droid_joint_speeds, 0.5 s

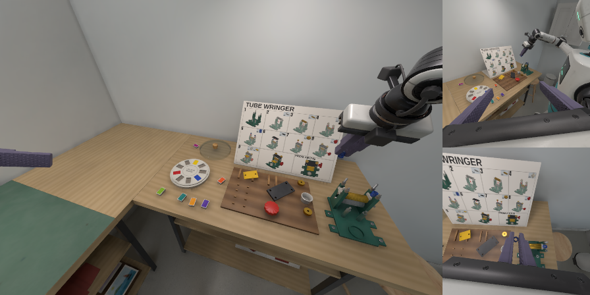R joints 113 58 -95 109 -102 88 67, 541 -312 228, 48 -15 -86, -29 -96 0, 13. L joints -29 56 83 127 -39 91 -12, 261 300 341, 44 -82 -38, -80 -54 25, 128. Torso joints 304. Base. Camera 157 10 489, 81 9 -58, 11 -99 0

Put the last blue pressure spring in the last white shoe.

[-0.29, 0.45, -0.08, 0.25, -0.23, -0.38, -0.27, 1.00, 0.00, 0.00, 0.00, 0.00, 0.00, 0.00, 0.00, 0.00, 0.000, 0.000, 0.000, 0.000]
